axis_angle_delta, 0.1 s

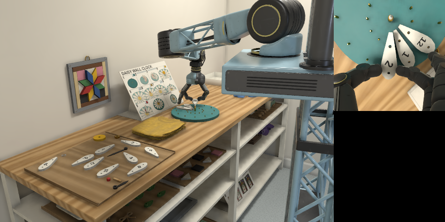R 526 -668 56, 3 2 -100, 96 28 3, 27, tips 0 -27 158, 30 94 176, 0 23 161, -30 94 176. Base. Camera 4 1023 583, 37 -87 -32, -93 -38 -3

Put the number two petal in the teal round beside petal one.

position: 0.1 0.2 -0.4; rotation: -0.81 -0.53 -0.26 0.8; gripper: 1.2; thumb: 0.0 0.9 -0.5; index: 0.0 0.1 0.0; middle: 0.0 -1.4 -0.6; ring: 0.0 0.0 0.0
base: 0.0 0.0 0.0
